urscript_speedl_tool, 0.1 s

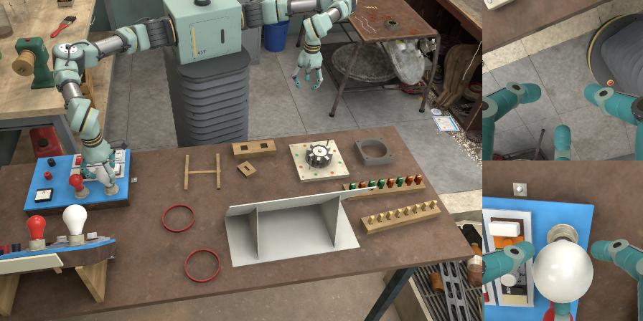R -447 964 836, 0 100 0, -29 0 -96, 64, tips 0 -40 146, 35 20 146, -35 20 147. L 265 897 1258, 0 100 2, -95 1 -31, 50, tips 0 33 147, 29 -16 147, -28 -16 146. Base. Camera 1903, 0 73 68, 100 -1 0

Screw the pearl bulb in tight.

speedl(in_tool([-0.001, 0.002, 0.003, -0.01, -0.04, 0.08]), a=5) # right
rq_move(156) # right
set_thumb([0.000, 0.000, 0.000]) # right
set_index([0.000, 0.000, 0.000]) # right
set_middle([0.000, 0.000, 0.000]) # right
speedl(in_tool([0.000, 0.000, 0.000, 0.00, 0.00, 0.00]), a=5) # left
rq_move(166) # left
set_thumb([0.000, 0.000, 0.000]) # left
set_index([0.000, 0.000, 0.000]) # left
set_middle([0.000, 0.000, 0.000]) # left
set_base([0.000, 0.000, 0.00])
